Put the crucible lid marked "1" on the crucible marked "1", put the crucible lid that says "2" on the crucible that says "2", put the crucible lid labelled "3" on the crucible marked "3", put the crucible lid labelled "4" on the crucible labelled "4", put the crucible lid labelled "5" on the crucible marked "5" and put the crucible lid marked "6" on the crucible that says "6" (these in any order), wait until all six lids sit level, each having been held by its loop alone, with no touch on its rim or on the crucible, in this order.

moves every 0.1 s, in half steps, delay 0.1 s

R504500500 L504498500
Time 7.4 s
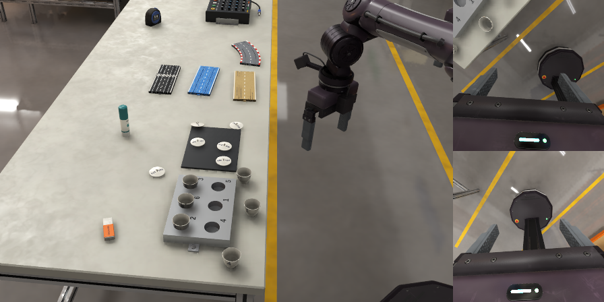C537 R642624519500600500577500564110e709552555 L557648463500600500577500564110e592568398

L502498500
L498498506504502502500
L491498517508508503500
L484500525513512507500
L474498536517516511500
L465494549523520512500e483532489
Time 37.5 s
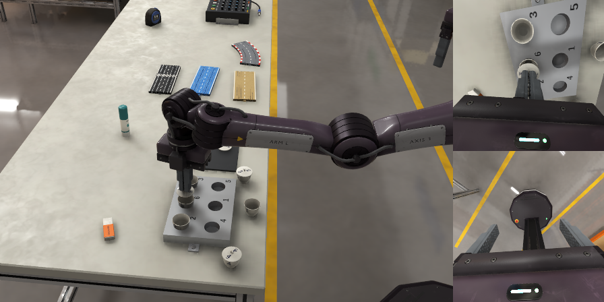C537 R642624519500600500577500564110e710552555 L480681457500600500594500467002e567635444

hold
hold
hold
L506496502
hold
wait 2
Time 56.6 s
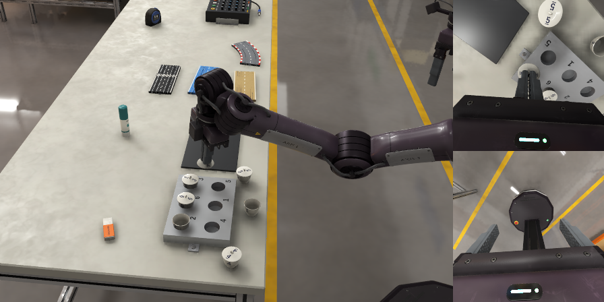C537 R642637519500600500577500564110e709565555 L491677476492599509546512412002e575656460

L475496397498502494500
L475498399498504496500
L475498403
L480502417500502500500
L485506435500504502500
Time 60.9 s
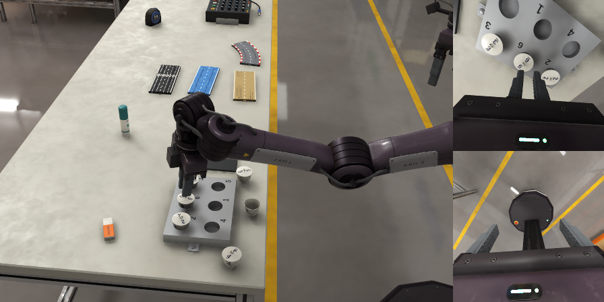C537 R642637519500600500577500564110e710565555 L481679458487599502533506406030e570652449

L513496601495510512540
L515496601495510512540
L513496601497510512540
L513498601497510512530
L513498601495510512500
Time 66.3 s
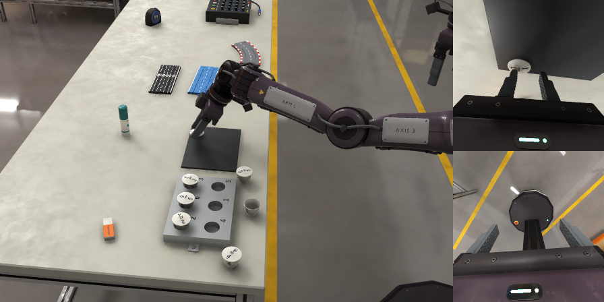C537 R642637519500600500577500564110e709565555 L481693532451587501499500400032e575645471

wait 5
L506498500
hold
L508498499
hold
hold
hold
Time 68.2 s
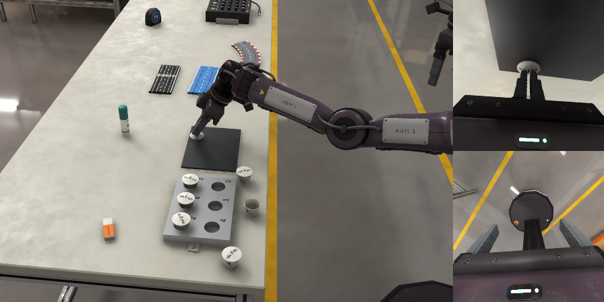C537 R642637519500600500577500564110e709565555 L482693533451587501499500400002e575646471

hold
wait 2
L506484498
L508468493500498500500
L515450479500494500500
L523440462500492500500
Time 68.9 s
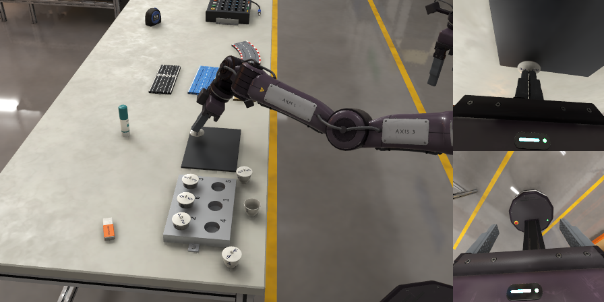C537 R642637519500600500577500564110e709565555 L483687531451587500501500400002e574647469

L536446437500492500500
L548462414500490500500
L551480402500490500500
L553490400498490498500
L553496400498490498500e547572479
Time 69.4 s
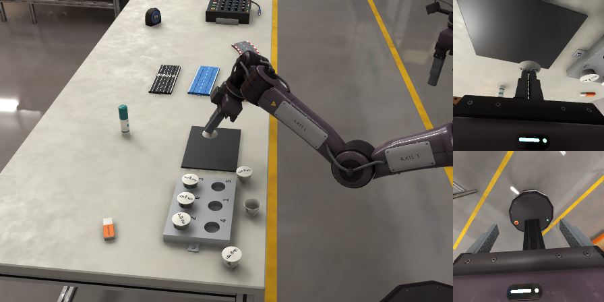C537 R642637518500600500577500564110e709565555 L493678511450586497508501400002e578662460

L553498400498490498500e551568480
L553500400498490498500
L553500400498490500500
L553500400498490500500
L553498400498490498500
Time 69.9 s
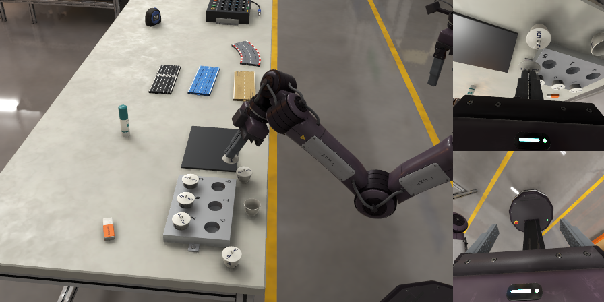C537 R642637519500600500577500564110e709565555 L508678481450586491518500402002e595683455

L553498402500490498500
L552500406500490498500
L544506419498490500500e539524477
L538510435498490500500e532522470
L523516460500492498500e522516474
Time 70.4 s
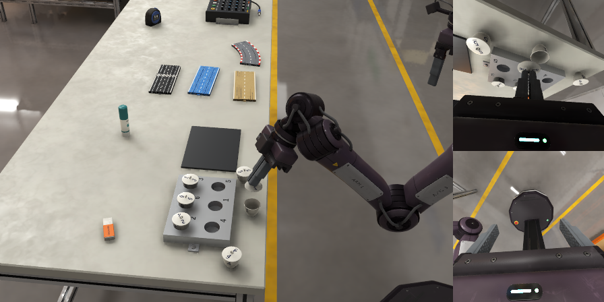C537 R642637519500600500577500564110e709565555 L520679457452586486527500404002e608691451

L511520485500494498500e513510481
L504512496
hold
hold
hold
hold
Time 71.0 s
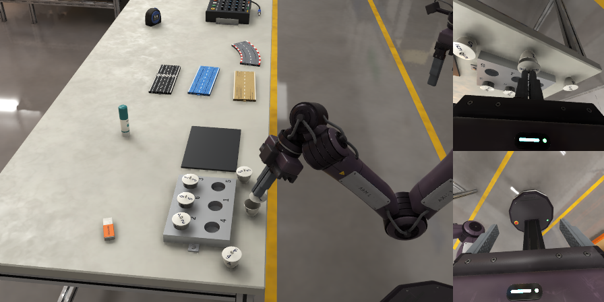C537 R642637519500600500577500564110e709565555 L521682455453587485529500404002e609692449

hold
L500498502
hold
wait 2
L494504496
L488510495
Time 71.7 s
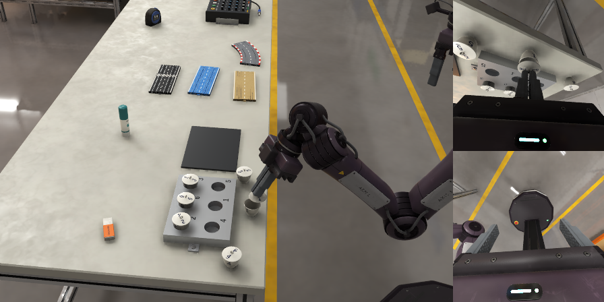C537 R642637519500600500577500564110e709565555 L521682455453587485529500404002e609692449

L488512495
L494512496
L498510498
L502508500
L502504500
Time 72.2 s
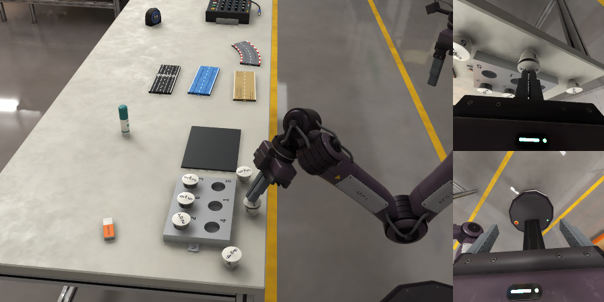C537 R642637519500600500577500564110e709565555 L518686454453587485529500404002e609692446

L502502500500500502514
hold
L504500500500500500500
hold
hold
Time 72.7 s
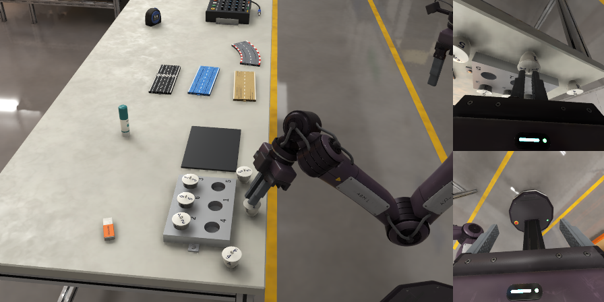C537 R642637519500600500577500564110e709565555 L518687454453587485529500404016e609693445

hold
L502488500
L502476500500500500528
L502460500
L502444500500500502500
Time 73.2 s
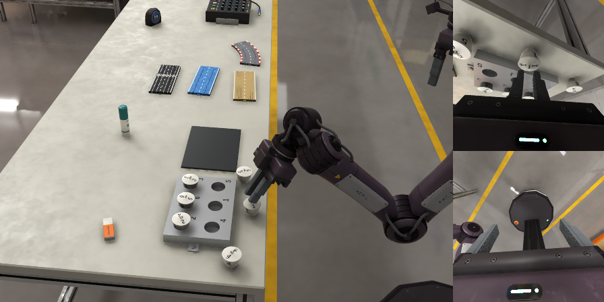C537 R642637519500600500577500564110e709565555 L518684455453587485529500404016e608692447

L502430500501500508500e475486510
L500424500503500514500e477490488
L500432500503500516500
L500444500501500516500
L500460500501500512500
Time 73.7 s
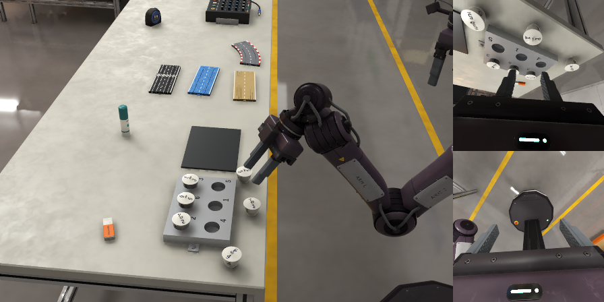C537 R642637519500600500577500564110e709565555 L517666455444582487529504404044e602689448

L500474500501500508500
L502486500
hold
hold
hold
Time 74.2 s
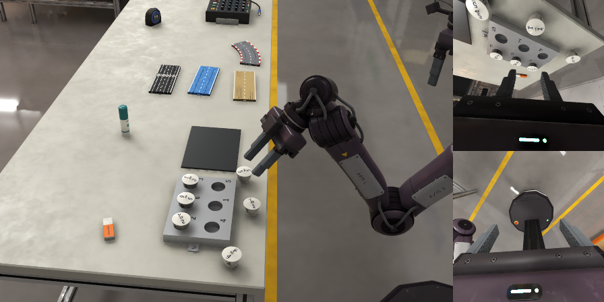C537 R642637519500600500577500564110e709565555 L517662455440579487529506404044e600688448

hold
hold
hold
hold
hold
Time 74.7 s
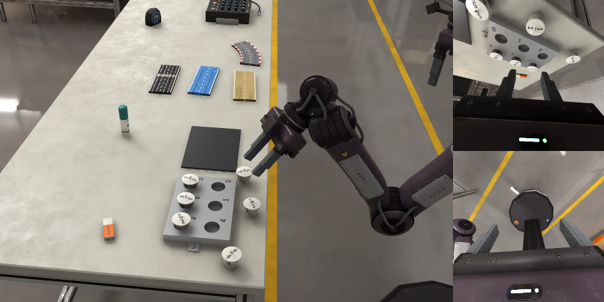C537 R642637519500600500577500564110e709565555 L517662455440579487529506404044e600688448

hold
hold
hold
hold
hold
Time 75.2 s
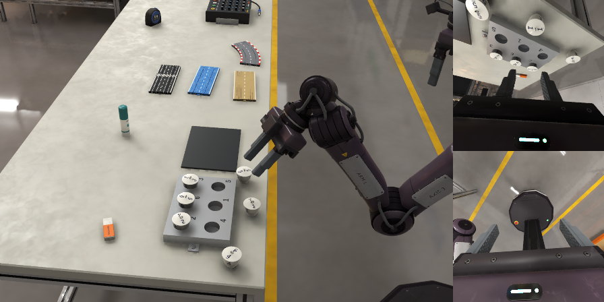C537 R642637519500600500577500564110e709565555 L517662455440579487529506404044e600688448

hold
hold
hold
hold
hold
